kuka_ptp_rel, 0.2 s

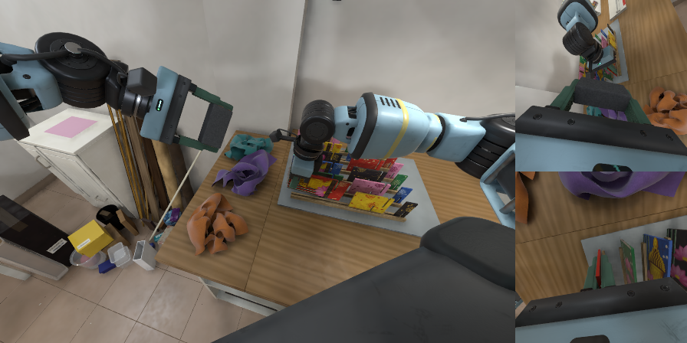R joints 106 54 -86 110 82 -83 1, 490 -251 75, 6 8 -100, 82 -58 0, 3. L joints 141 23 -111 89 -18 41 -126, 515 -65 291, -10 -83 -55, -41 54 -74, 74. Torso joints 402. Base. Camera 190 -28 506, 64 -23 -73, -34 -94 0

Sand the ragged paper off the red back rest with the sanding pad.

R: PTP_REL {A1 -0.18, A2 -0.09, A3 -0.09, A4 -0.27, A5 -0.08, A6 0.16, A7 -0.17}
R: GRIP(0.0)
L: PTP_REL {A1 -0.68, A2 -0.65, A3 -1.11, A4 -0.96, A5 5.31, A6 0.92, A7 2.38}
L: GRIP(64.2)
SET_torso({t1 0.9})
